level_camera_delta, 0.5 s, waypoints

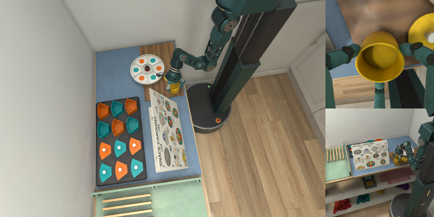R 4 1051 581, -1 100 0, 55 0 83, 72, tips 0 -44 152, 39 22 152, -38 22 152. Base. Camera 1117, -6 93 37, 100 6 0

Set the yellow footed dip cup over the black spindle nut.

R460450510497512504485t500512497i484490496m516490496 B500500500
